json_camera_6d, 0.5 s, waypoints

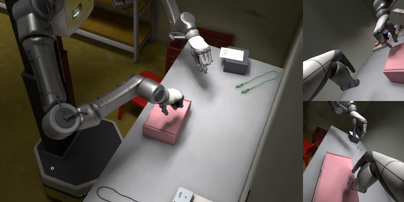R 79 34 1553, 2 64 77, 78 -49 39, 16, tips 15 28 134, 17 73 136, 7 47 81, -11 44 72. L 228 -139 1660, 25 91 32, -35 -22 91, 12, tips 15 -31 135, 16 -71 135, 7 -47 80, -11 -44 72. Base. Camera 2152, 3 -67 -74
{"right": {"position": [0.079, 0.034, 1.553], "rotation": [-0.628, -0.589, 0.508, 0.778, -0.489, 0.394], "gripper": 0.016, "thumb": [0.015, 0.028, 0.134], "index": [0.017, 0.073, 0.136], "middle": [0.007, 0.047, 0.081], "ring": [-0.011, 0.044, 0.072]}, "left": {"position": [0.228, -0.139, 1.660], "rotation": [-0.901, 0.343, -0.264, -0.351, -0.221, 0.910], "gripper": 0.012, "thumb": [0.015, -0.031, 0.135], "index": [0.016, -0.071, 0.135], "middle": [0.007, -0.047, 0.080], "ring": [-0.011, -0.044, 0.072]}, "base": [0.000, 0.000, 0.000]}

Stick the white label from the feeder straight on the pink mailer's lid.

{"right": {"position": [0.106, 0.050, 1.531], "rotation": [-0.907, -0.334, 0.257, 0.419, -0.654, 0.630], "gripper": 0.016, "thumb": [0.015, 0.028, 0.134], "index": [0.016, 0.074, 0.136], "middle": [0.007, 0.047, 0.081], "ring": [-0.011, 0.044, 0.072]}, "left": {"position": [0.262, -0.243, 1.758], "rotation": [-0.525, 0.629, -0.573, -0.624, 0.174, 0.762], "gripper": 0.012, "thumb": [0.015, -0.031, 0.134], "index": [0.016, -0.071, 0.135], "middle": [0.007, -0.047, 0.080], "ring": [-0.011, -0.044, 0.072]}, "base": [0.000, 0.000, 0.000]}
